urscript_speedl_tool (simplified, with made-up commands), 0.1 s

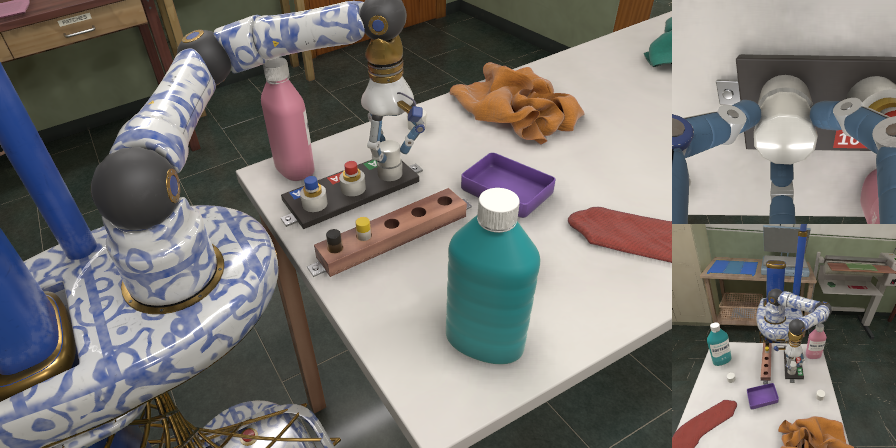R 38 592 889, 0 100 1, -100 0 4, 41, tips 0 -26 146, 23 16 146, -28 14 147. Base. Camera 669, -7 65 75, 99 11 0

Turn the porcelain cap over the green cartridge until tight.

speedl(in_tool([-0.006, -0.003, -0.003, -0.01, -0.05, -0.62]), a=5)
rq_move(176)
set_thumb([0.000, -0.015, 0.000])
set_index([0.020, 0.020, 0.002])
set_middle([0.000, 0.000, 0.000])
set_base([0.000, 0.000, 0.00])
